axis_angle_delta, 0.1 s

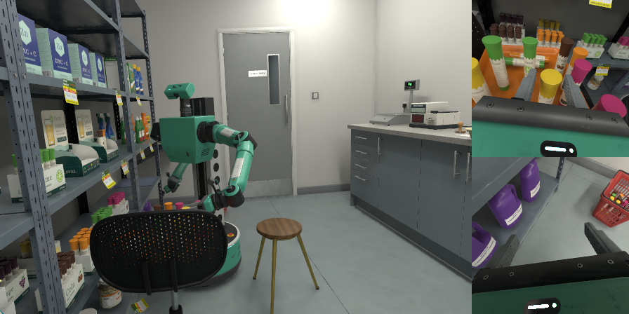R -68 -345 533, -43 -70 -56, -90 32 29, 110. L 673 546 759, 45 -85 -26, -88 -47 -1, 46. Base. Camera 1530 1391 1170, -81 -56 -17, -56 83 -5

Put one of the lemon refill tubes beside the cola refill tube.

right position: 0.0 0.0 0.0; rotation: 1.00 -0.09 -0.02 0.1
left position: 0.0 0.0 0.0; gripper: 2.8
base: 0.0 0.0 0.0
